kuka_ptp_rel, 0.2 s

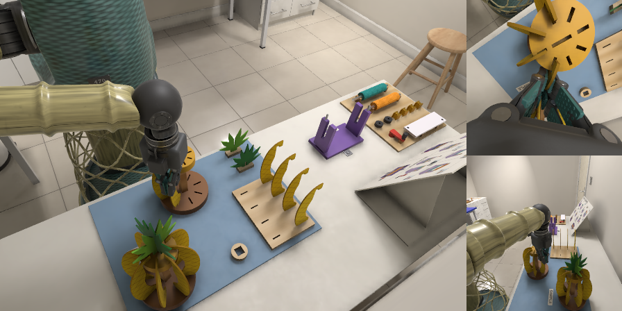R joints 110 20 80 110 107 81 -59, 608 103 151, 1 0 -100, 57 82 0, 2. Torso joints 533. Camera 1047 52 760, -59 27 -76, 36 93 5

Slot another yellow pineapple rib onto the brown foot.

PTP_REL {A1 -0.04, A2 -0.02, A3 -0.05, A4 0.06, A5 -0.07, A6 -0.07, A7 0.07}
GRIP(0.0)
